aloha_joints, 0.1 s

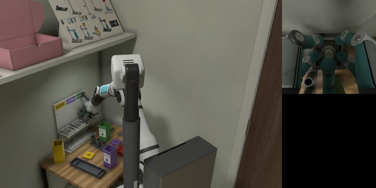R joints 6 37 80 27 35 94, 811 -15 934, 52 21 -83, -35 -83 -43, 34, tips 0 -30 147, 30 -10 147, 13 19 147, 12 -17 93, -21 -7 147. Torso joints 568. Camera -601 530 1802, 74 -51 -43, -56 -83 2
[0.108, 0.647, 1.395, 0.474, 0.612, 1.636, 0.21, 0.000, -0.030, 0.147, 0.030, -0.010, 0.147, 0.013, 0.019, 0.147, 0.012, -0.017, 0.093, -0.021, -0.007, 0.147, 0.568]

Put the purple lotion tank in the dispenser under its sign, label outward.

[0.109, 0.636, 1.400, 0.470, 0.618, 1.640, 0.21, 0.000, -0.030, 0.147, 0.030, -0.010, 0.147, 0.013, 0.018, 0.147, 0.012, -0.017, 0.093, -0.021, -0.007, 0.147, 0.568]
